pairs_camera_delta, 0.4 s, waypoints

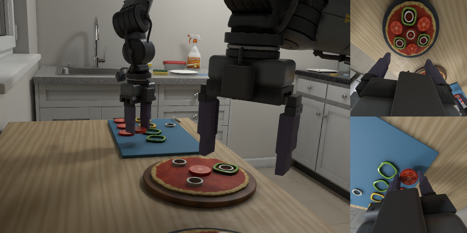R -104 28 987, -4 97 23, -61 16 -78, 49. L 87 48 455, -5 97 23, -83 -17 54, 94. Base. Camera 1180, 4 -97 -23

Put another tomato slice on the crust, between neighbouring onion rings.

R: position x=+92 y=+23 z=-116 rotation rx=-0.7 ry=+15.7 rz=+4.0 grip=-1 | L: position x=+0 y=+0 z=+0 | base forward=+0 left=+0 turn_left=+0.0
